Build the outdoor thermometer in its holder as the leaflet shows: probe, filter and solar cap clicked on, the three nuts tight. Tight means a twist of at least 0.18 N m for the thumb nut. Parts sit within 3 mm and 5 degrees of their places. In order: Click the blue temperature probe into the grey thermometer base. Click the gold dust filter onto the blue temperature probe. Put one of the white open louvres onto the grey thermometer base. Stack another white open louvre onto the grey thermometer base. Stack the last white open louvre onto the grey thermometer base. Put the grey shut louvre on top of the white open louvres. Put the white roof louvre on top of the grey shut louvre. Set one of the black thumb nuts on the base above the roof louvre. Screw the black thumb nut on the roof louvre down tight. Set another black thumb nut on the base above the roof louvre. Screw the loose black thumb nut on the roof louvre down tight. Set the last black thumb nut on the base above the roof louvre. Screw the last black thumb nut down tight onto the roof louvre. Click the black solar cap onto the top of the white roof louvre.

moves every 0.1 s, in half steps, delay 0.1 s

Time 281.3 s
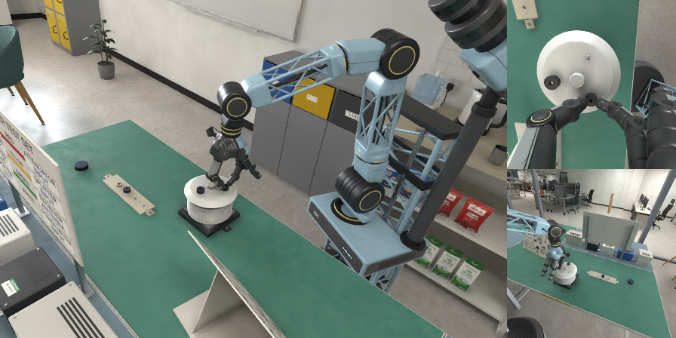C535 R499671472500600500576500565013t500481675i530610669m500517677r470610669e606566499

R500494502
R500492500500480500500
R500496500500446500500t500503499m500496499
R500498500502426500500t500497501i500516487m500505502r500516487
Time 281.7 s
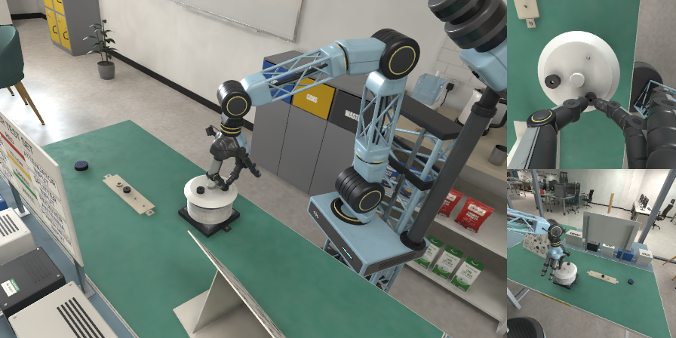C535 R499670472500600500567500574008t500482675i530610669m500514676r470610669e606566499

R498500500502426500500
R500500500500456500500i500513489r500513489
Ri500504496m500502501r500504496
hold
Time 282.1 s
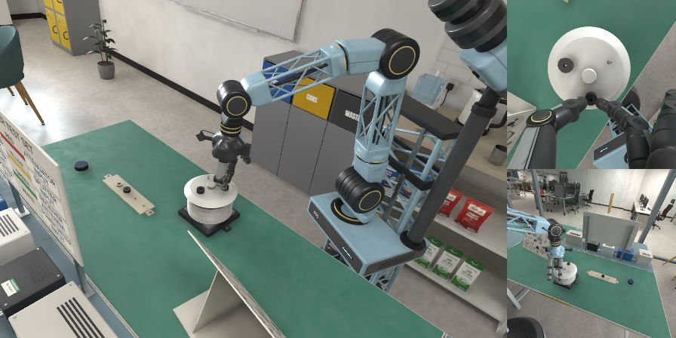C535 R499670472500600501531499595015t500480675i530625657m500518678r470625657e606566499

R500500500500500500500
R500498500
R500496500500498500500
R500498500500472500500
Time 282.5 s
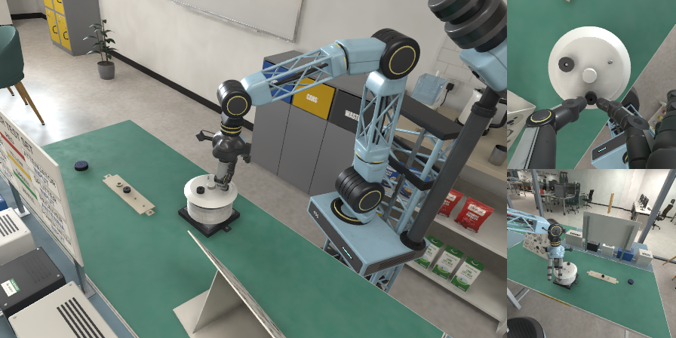C535 R499669472500600501531499595015t500480675i530625657m500519678r470624657e606565499

R500500500500440500500
R498500502500424500500
R498500502500420500500
R498500500500420500500
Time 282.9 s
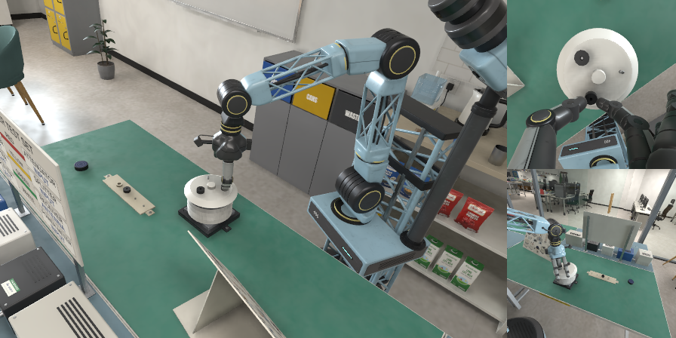C535 R499669472500600500479500598015t500480675i530625657m500519678r470624657e606566499

R500500498500420500500
R500500500500420500500
R500500500500422500500
R500500498500422500500
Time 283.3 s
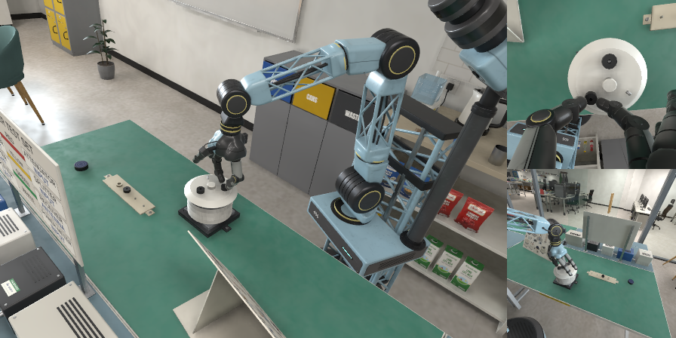C535 R498669472500600500426500568015t500480675i530625657m500519678r470624657e606566499

R500500498500420500500
R500500500500420500500
R500500500500420500500
R500500500502420500500
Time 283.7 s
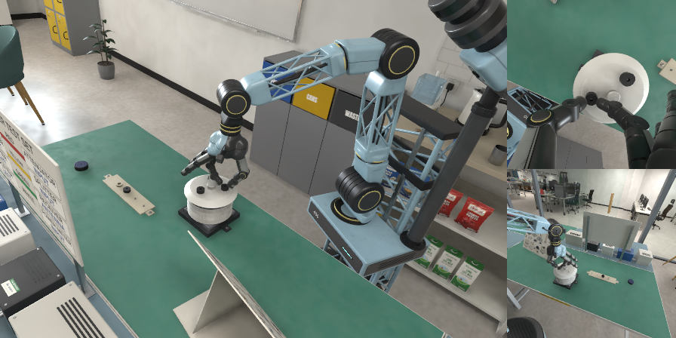C535 R498669472500600500401500513015t500480675i530625657m500519678r470624657e606566499

R500500500502420500500
R500500500500420500500
R500500500500422500500
R500500498500422500500
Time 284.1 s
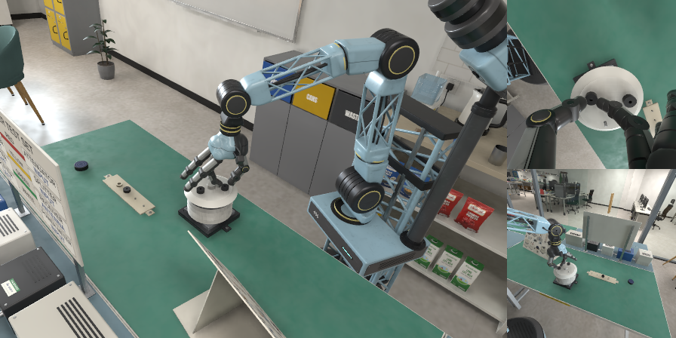C535 R498669472500600500411500454015t500480675i530625657m500519678r470624657e606566499

R500500498500420500500
R500500500500420500500
R502498500500420500500
R502498500500420500500
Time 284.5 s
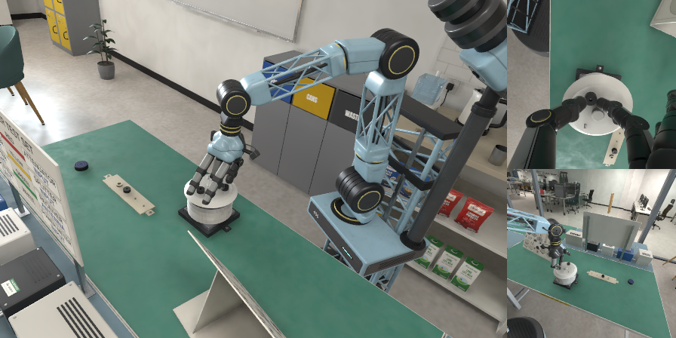C535 R499669472500600500455500411015t500480675i530625657m500519678r470624657e606566499

R500500500502420500500
R500502500502422500500
R500500500500422500500
R502500500500420500500
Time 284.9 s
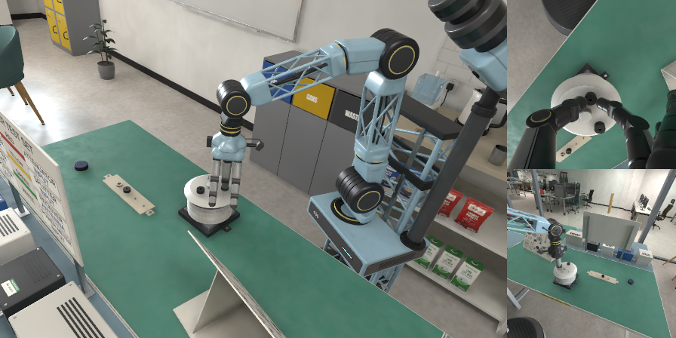C535 R499669472500600500514500401015t500480675i530625657m500519678r470624657e606566499

R502500500500420500500
R500500500500420500500
R500500502500420500500
R500500502500420500500
